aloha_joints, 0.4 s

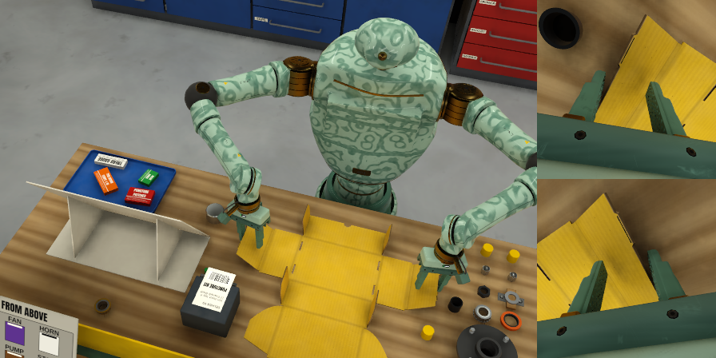R joints 113 53 -112 103 -111 77 -134, 544 -263 36, 18 11 -98, -31 -94 -16, 48. L joints 111 47 -108 96 -109 79 -140, 565 233 38, 16 -12 -98, 22 -96 16, 48. Torso joints 253. Base. Camera 1459 7 1359, -65 -16 -75, -25 97 1
[1.929, 0.814, -1.890, 1.683, -1.911, 1.372, -2.437, 0.43, 1.973, 0.925, -1.947, 1.792, -1.937, 1.337, -2.331, 0.43, 0.253, 0.000, 0.000, 0.000]

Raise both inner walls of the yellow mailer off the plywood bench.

[2.014, 0.758, -1.919, 1.725, -1.883, 1.399, -2.537, 0.18, 2.041, 0.869, -1.943, 1.830, -1.926, 1.395, -2.452, 0.18, 0.253, 0.000, 0.000, 0.000]
